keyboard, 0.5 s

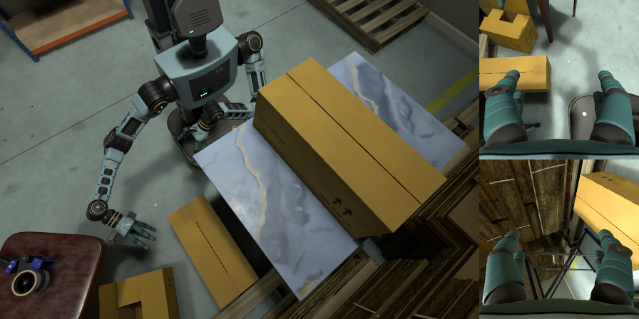R -326 1005 68, 81 42 -41, -30 89 34, 112, tips 19 -66 131, 19 66 131, -19 66 131, -19 -66 131. L -196 980 447, -52 75 -41, -55 7 83, 112, tips 19 66 131, 19 -66 131, -19 -66 131, -19 66 131. Camera 1573, 3 93 37, 100 -3 0

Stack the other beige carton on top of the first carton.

R> f23 L> f23 s1 x1
